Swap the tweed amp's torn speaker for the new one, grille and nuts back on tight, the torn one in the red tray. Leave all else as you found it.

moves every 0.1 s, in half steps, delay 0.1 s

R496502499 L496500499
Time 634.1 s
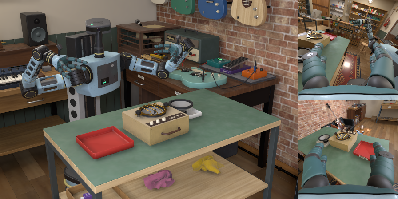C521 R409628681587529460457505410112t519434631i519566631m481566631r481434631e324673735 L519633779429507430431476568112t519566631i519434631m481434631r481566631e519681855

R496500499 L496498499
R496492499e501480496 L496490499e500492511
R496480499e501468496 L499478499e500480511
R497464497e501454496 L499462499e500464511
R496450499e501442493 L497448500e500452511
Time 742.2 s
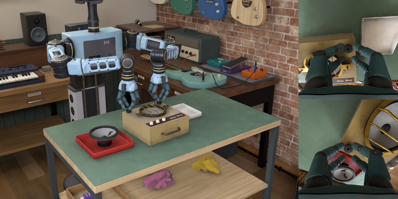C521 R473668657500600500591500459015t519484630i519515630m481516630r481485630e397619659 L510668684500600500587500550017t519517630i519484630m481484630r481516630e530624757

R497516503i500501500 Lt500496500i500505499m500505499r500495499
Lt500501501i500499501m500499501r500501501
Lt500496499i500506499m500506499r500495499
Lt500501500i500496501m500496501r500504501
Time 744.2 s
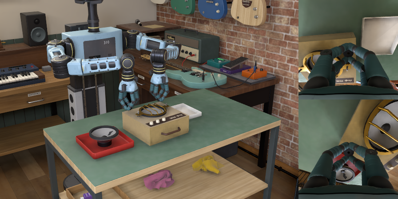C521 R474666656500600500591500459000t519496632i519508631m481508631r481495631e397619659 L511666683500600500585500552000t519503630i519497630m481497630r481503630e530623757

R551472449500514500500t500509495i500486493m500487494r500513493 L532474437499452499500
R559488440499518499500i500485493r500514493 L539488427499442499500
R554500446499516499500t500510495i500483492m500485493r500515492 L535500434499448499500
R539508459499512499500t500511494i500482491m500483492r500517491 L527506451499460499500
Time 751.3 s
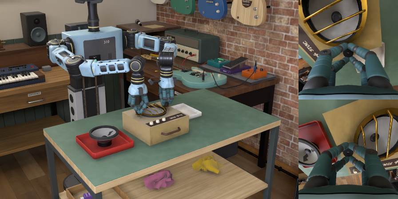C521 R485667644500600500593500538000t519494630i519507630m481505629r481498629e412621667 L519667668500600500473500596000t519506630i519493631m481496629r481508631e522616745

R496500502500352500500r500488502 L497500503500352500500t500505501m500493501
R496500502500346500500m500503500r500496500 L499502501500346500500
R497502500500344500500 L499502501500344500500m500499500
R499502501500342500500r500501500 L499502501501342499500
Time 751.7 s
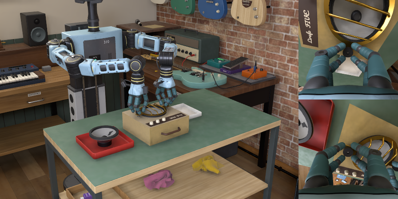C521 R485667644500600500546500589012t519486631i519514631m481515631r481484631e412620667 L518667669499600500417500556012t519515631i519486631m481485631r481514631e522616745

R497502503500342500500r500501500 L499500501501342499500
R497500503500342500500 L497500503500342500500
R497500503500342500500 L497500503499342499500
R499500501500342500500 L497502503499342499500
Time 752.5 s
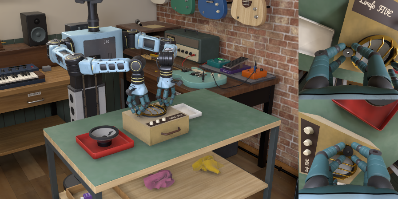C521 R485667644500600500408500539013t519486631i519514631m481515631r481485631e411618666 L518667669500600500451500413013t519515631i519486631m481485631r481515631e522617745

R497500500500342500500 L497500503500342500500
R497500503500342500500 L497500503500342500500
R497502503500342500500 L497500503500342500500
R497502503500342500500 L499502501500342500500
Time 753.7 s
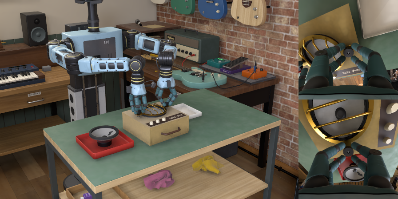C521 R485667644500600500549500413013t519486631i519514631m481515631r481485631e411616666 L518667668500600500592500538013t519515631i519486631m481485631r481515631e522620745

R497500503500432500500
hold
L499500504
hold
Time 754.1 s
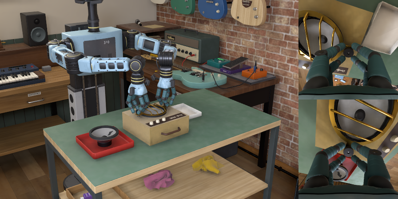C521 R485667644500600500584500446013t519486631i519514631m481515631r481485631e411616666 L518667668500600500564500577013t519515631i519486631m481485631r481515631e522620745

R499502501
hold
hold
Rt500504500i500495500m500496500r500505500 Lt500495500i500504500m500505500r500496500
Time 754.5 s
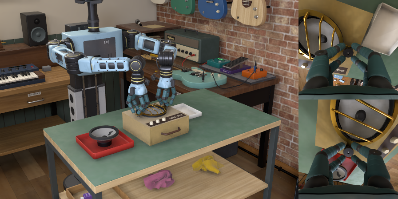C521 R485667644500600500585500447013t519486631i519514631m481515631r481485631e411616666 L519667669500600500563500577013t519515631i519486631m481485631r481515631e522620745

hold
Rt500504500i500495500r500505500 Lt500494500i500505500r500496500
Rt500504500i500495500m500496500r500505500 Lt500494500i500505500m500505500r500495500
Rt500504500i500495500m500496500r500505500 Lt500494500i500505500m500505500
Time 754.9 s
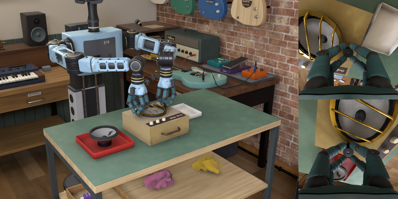C521 R485667644500600500585500447005t519489631i519510631m481512631r481489631e411616666 L519667669500600500564500577004t519510631i519489631m481490631r481511631e522620745

R497500503500508500500t500504501i500495500r500505500 L499502501500508500500i500505500m500505500r500495500
R497500503500546500500t500504501m500496501 L499502501500546500500t500499500i500502500m500501500r500499500
R497500503500592500500t500503500 L499502501500590500500t500492496i500510495m500510495r500490495
R497502503500628500500t500504498i500493497m500496498r500506497 L499502501500628500500t500486493i500519490m500519490r500481490
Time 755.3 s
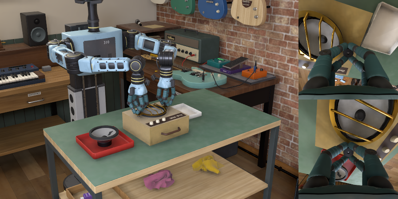C521 R485667644500600500582500443000t519493632i519507632m481509631r481493632e411616666 L519667669500600500567500574000t519506632i519492632m481492632r481508631e522620745

R497502503500648500500t500509495i500486493m500488494r500513494 L499500501500648500500t500483490i500525485m500524486r500476486
R497502503500656500500t500517491i500475486m500477487r500524487 L497500503500654500500i500524486m500522487
R497500503499658499500t500517491i500474485m500476487r500524486 L497500503500658500500t499486492r500480488
R499500501499658499500i500475485 L497500503500658500500
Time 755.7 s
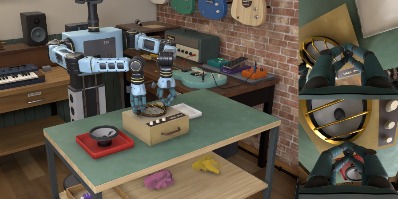C521 R485667644500600500526500403000t519495631i519505632m481505630r481498630e411617666 L519668668500600500599500514000t519502630i519495630m481497630r481505630e522620745

R499500501500658500500i500474485m500478487 L497500503500660500500
R497500503500658500500e506510506 L497500503500660500500
R497500503500660500500i500475485 L497500503500660500500t500487493
R496502502499660501500 L497500503500658500500
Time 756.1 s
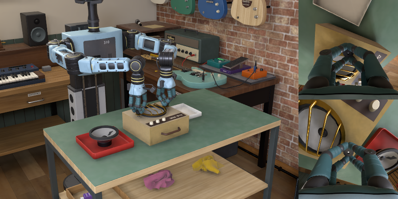C521 R485667644500600500438500421000t519495631i519505632m481506631r481499630e411618666 L519668669500600500570500428000t519501629i519494631m481498629r481505630e522618745

R496502502499660501500 L497500503500658500500
R496502502500660500500 L497500503500658500500
R496500502500658500500 L499500501500660500500
R496500502500658500500 L499500501499660501500
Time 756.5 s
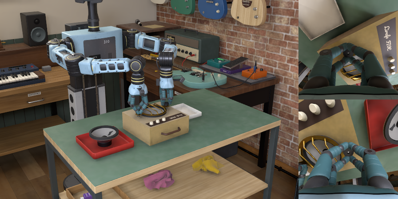C521 R485667644500600500402500483000t519495631i519505632m481506631r481499630e411618666 L519668669500600500505500400000t519501629i519494631m481498629r481506630e522618745

R497500503500658500500 L499500501499660501500r500478487
R497502503500660500500 L497500503500658500500
R497502503500660500500 L497500503499658499500
R497502503500660500500 L497500503499658499500
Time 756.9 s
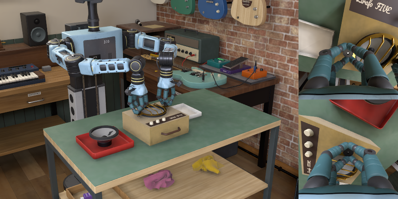C521 R485667644500600500427500569000t519495631i519505632m481507631r481499630e411619666 L518667668500600500423500437000t519501629i519492632m481498629r481507631e522617745

R497500503500658500500 L499502501500660500500
R497500503500658500500 L499502501500660500500
R497500503500658500500 L499502501500660500500
R497502503500660500500 L499500501500658500500
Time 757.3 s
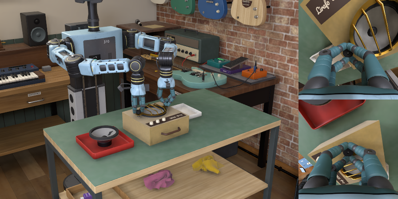C521 R485667644500600500502500600000t519495631i519505632m481507631r481499630e411620666 L518668668500600500401500515000t519501629i519492632m481497629r481507631e522616745

R497502503500660500500 L499500501500658500500
R497502503500660500500 L499502501500658500500
R496500502500652500500 L499502501500652500500
R496500502500612500500 L499502501500614500500
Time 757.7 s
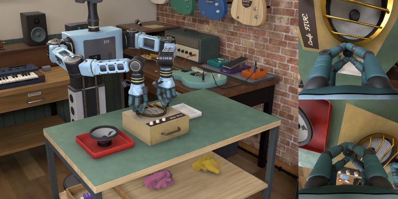C521 R485667644500600500575500566000t519495631i519505632m481507631r481500629e412621667 L519668669500600500444500583000t519501629i519492632m481497629r481507631e522616746

R496500502500568500500r500519488
L497500503500530500500
Lt499492496i500519490m500513493r500483491
hold
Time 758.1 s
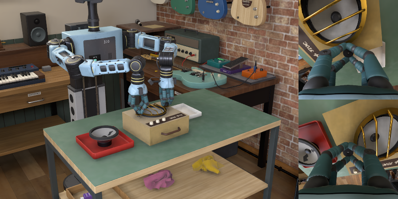C521 R485667644500600500594500533000t519495631i519505632m481508632r481500629e412621667 L519668669500600500479500598000t519501629i519492632m481497629r481507631e522616746

R497500503i500476485r500518489
Rm500476486r500517489 Lm500513493
R497500503500498500500t499510494i500483490m500482490r500510493 L497500503500498500500t500497498i500514493m500507496r500488494
R497500503500488500500t499499498i500498496m500496496r500496499 L499500501500488500500t500506500i500503497m500497500r500499498
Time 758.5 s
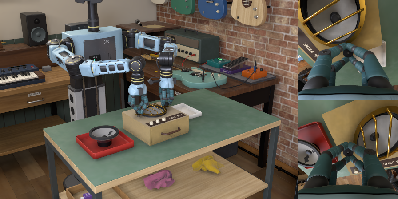C521 R485667644500600500595500532000t519495631i519505632m481508632r481501629e412621667 L519668669500600500480500598000t519502630i519491632m481497629r481508631e523616746

R497500503500450500500t499491500i500508499m500505499r500486502 L499500501500450500500t500512501i500495499m500489501r500506500
R497500503500406500500t500491501i500509500m500507500r500486503 L496500502500406500500t500511501i500493499r500507500
R496500502500370500500i500508501m500507501r500486503 L497500503500372500500t500508501i500494500m500491501
R496502502500352500500r500490502 L497502503500354500500t500503501m500496501
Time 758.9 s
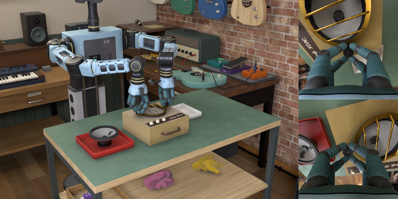C521 R485667644500600500587500549006t518488631i519510630m481511630r481492630e412621667 L519667668500600500462500592007t519512630i519489631m481489630r481511631e522616745

R496502502500346500500t500499500r500496501 L499502501500346500500
R499502501500342500500r500499500 L499502501500342500500
R499500501500342500500r500501500 L499502501500342500500
R497500503500342500500 L497502503500342500500
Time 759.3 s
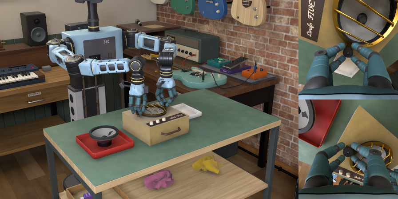C521 R485667644500600500527500596013t519485631i519514631m481515631r481484631e411620667 L519668668500600500408500539013t519515631i519485631m481485631r481515631e522616745

R497500503500342500500 L497500503500342500500
R497500503500342500500r500501500 L497500503500342500500e496508493
R497502500500342500500 L499500501500342500500
R499502501500342500500 L499502501500342500500
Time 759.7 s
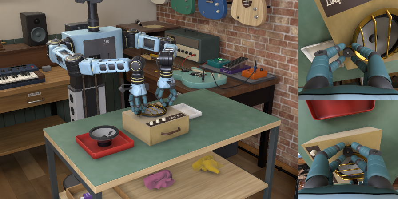C521 R485667644500600500447500585013t519485631i519515631m481515631r481485631e411619666 L518667668500600500409499459013t519515631i519485631m481485631r481515631e522617745

R499502501500342500500 L500502503501342499500
R497500503500342500500 L497500503501342499500
R496500502500342500500 L497500503500342500500
R496500502500342500500 L497500503500342500500
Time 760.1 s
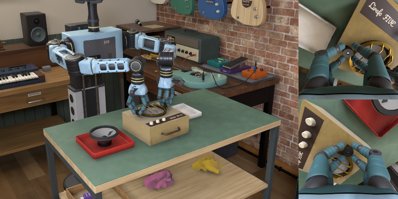C521 R485667644500600500402500519013t519485631i519515631m481515631r481485631e412618666 L519668668500600500469500405013t519515631i519485631m481485631r481515631e522618745

R497500503501342499500 L499502501500342500500
R497502503500342500500 L499502501500342500500
R497502503500342500500 L499502501500342500500
R499502501500340500500 L497502503500342500500
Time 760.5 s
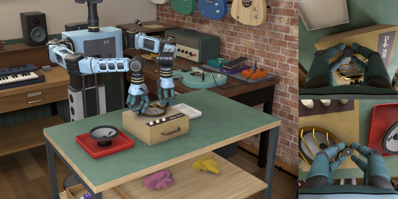C521 R485667644500600500420500441013t519485631i519515631m481515631r481485631e411617666 L519668668500600500548500413013t519515631i519485631m481485631r481515631e522619745

R499500501501340499500 L497500503500342500500
R499500501501342499500 L497500503500342500500
R496500502500342500500 L497500503500342500500
R496502502500342500500 L499502501500342500500
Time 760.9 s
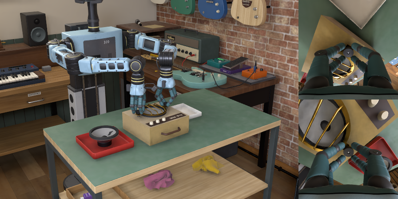C521 R485667644500600500500500400013t519485631i519515631m481515631r481485631e411617666 L518668668500600500599500487013t519515631i519485631m481485631r481515631e522620745

R496502502500342500500 L499502501500342500500
R497500503500350500500 L499500501500348500500
R497500503500388500500 L497500503500388500500
R497500503500432500500 L497500503500432500500
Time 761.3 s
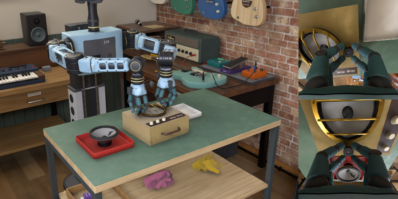C521 R485667644500600500566500425013t519485631i519515631m481515631r481485631e411616666 L519668668500600500583500555013t519515631i519485631m481485631r481515631e522620745

hold
hold
hold
hold
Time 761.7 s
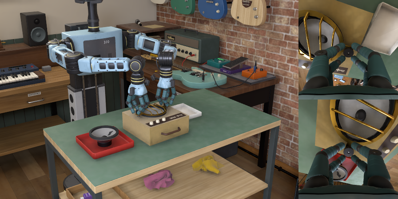C521 R485667644500600500585500447013t519485631i519515631m481515631r481485631e411616666 L518667668500600500564500577013t519515631i519485631m481485631r481515631e522620745

R499502501t500505500i500495500m500495500r500505500 Lt500495500i500504500m500505500r500495500
hold
Rt500505500i500495500m500495500r500505500 Lt500494500i500504500m500505500
R499500501t500505500i500495500m500495500r500505500 Lt500494500i500504500m500505500r500495500
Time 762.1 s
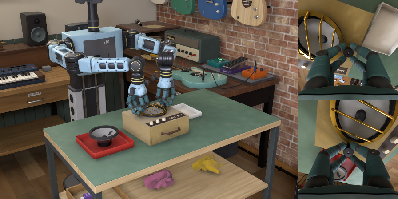C521 R485667644500600500585500447005t519489631i519511631m481511631r481489631e411616666 L518667668500600500564500577006t519511631i519488631m481489631r481511631e522620745

Rt500505500i500495500m500495500r500505500 Lt500494500i500504500m500505500r500495500
R499500501500508500500t500505500i500495500m500495500r500505500 L499502501500508500500i500504500m500505500r500495500
R499500501500546500500t500505497i500493496m500492496r500508496 L499502501500546500500i500505501m500501500r500495500
R497502503500592500500t500509495i500485492m500486492r500515492 L499502501500592500500t500496498i500504498m500506497r500495498
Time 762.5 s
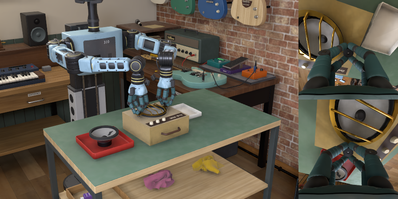C521 R485667644500600500584500446000t519494632i519507632m481507632r481492632e411616666 L519667668500600500565500576000t519506632i519492631m481493632r481508632e522620745

R497502503500628500500t500512493i500480488m500481488r500520488 L497502503500630500500t500490495i500513493m500515493r500486493
R497500503500648500500t500513492i500479487m500480487r500521487 L500502503500648500500t499487493i500518490m500519490r500482490
R497500503499654499500t500512493i500481488m500481488r500520488e504508501 L499500501500654500500t499484491i500524486m500524486r500476486
R497500503499658499500m500481489 L497500503500658500500t500484491
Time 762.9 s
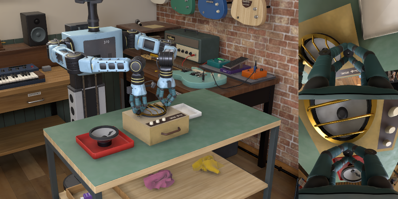C521 R485667644500600500536500407000t519496629i519503629m481504629r481497629e411616666 L519668668500600500597500523000t519504631i519493631m481495631r481506631e522620745

R497500503499658499500i500481489 L497500503500658500500t500486492
R497500503500660500500 L497500503500660500500i500522487
R499500501500660500500 L497500503500658500500
R499500501500660500500m500480488 L499500501500658500500
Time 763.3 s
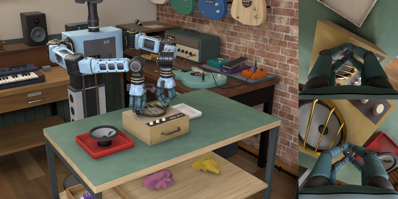C521 R485667644500600500456500410000t519496629i519503629m481504630r481497629e411618666 L519668669500600500583500444000t519502630i519494631m481496631r481506631e522619745

R499500501500658500500 L499500501500658500500
R497500503500658500500 L499500501500660500500
R497500503500658500500 L497500503500660500500
R497500503500658500500 L497500503500660500500
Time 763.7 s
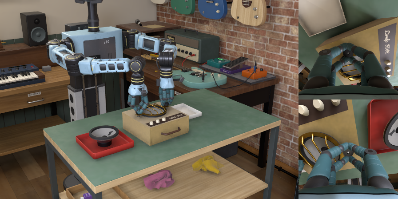C521 R485667644500600500402500482000t519496629i519503629m481505630r481497629e411618666 L519668668500600501504501400000t519501629i519493631m481496631r481506631e522618745

R497500503500660500500 L497500503499660501500
R497500503499660501500 L497500503499658501500
R497500503499660501500 L497500503499658501500
R497500503500658500500 L497500503499658499500
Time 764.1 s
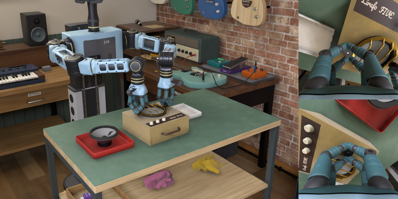C521 R485667644500600500415500552000t519496629i519503629m481505630r481497629e411619666 L518668668500600500437500422000t519501629i519492631m481496631r481506631e522618745

R497500503500658500500 L499500501499660499500
R497500503500658500500 L500500503500660500500
R497500503500660500500 L500500503500660500500
R499500501500660500500 L500502503500658500500
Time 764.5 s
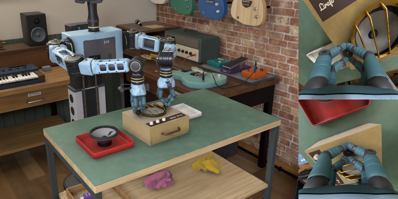C521 R485668644500600500491500600000t519496629i519503630m481505630r481498629e411619666 L518668669500600500400500505000t519501629i519491632m481496631r481506631e522617745

R499500501500660500500 L499500501500658500500
R499500501500658500500 L499500501500658500500
R497500503500658500500 L499500501500660500500
R497500503500650500500 L499502501500652500500
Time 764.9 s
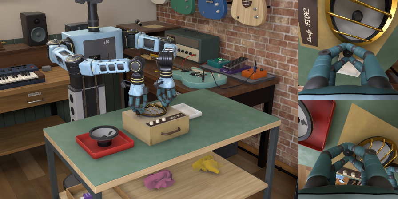C521 R485668644500600500560500580000t519496629i519503630m481505630r481498629e412620667 L518668669500600500428500570000t519501629i519491632m481496631r481506631e522617745

R497500503500614500500 L499500501500614500500
hold
L499500501500530500500
Rt500509497i500487493m500486493r500512494
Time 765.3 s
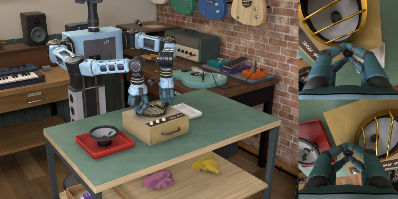C521 R485668644500600500594500535000t519496629i519503630m481505630r481498629e412620667 L519668669500600500478500598000t519501629i519491632m481496631r481506631e522616746

hold
Rr500512493
Rr500512493 Lr500477486
R497500503500498500500t499504497i500493496m500492496r500507496 L497500500500498500500t500493496i500518490m500515491r500484490
R497500503500488500500t499496499i500503499m500502499r500496499 L496500502500488500500t500505500i500505496m500501498r500497497
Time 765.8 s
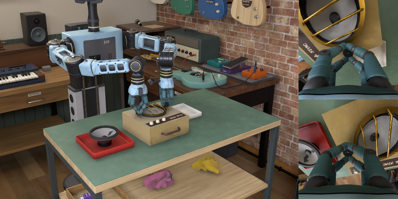C521 R485667644500600500595500533000t519496630i519503630m481504630r481497629e412620667 L519668669500600500481500598000t519501629i519491632m481496631r481506631e522616745

R499500501500450500500t499490500i500511501m500510501r500489501 L497500503500450500500t499513502i500495499m500491500r500507500
R497500503500408500500t500489502i500513502m500512502r500487502 L497500503500406500500t499512502i500494500m500490501r500508500
R497500503499372499500t500491502i500513503m500510502r500488503e506502503 L497500503500370500500
R497502503500354500500t500497501i500505501m500504501r500495501 L499502501500352500500
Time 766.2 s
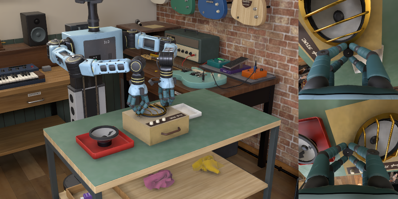C521 R485667644500600500587500550007t518487630i519510630m481511630r481490630e412620667 L519668669500600500463500593007t518511631i519489631m481490630r481511631e522616745

R497502500500346500500 L499502501500346500500
R499502501500342500500t500501500i500499500r500501500 L499502501499344499500
R497500503500342500500 L497502503499342499500
R497500503500342500500 L497500503500342500500
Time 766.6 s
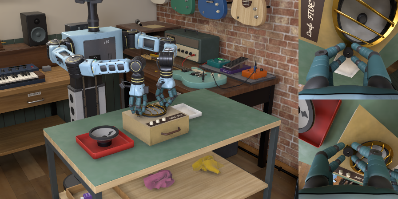C521 R485668644500600500517500599015t518485631i519515631m481515631r481485631e412620667 L519668668500600500405500530013t518514631i519486631m481486631r481515631e522617745

R497500503500342500500 L497500503500342500500
R499500501500342500500 L497500503500342500500
R499500501500342500500 L499502501500342500500
R499502501500342500500 L499502501500342500500
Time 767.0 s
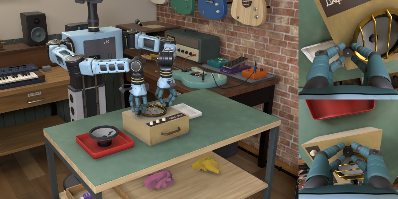C521 R485667644500600500447500585014t518485631i519515631m481515631r481485631e412619667 L518668668500600500409500459013t518514631i519486631m481486631r481515631e522617745

R497502503501342499500 L500502503500340500500
R497502503501342499500 L499502504500340500500
R496500502501342499500 L499500504500342500500
R496500502499342499500 L497500503500342500500
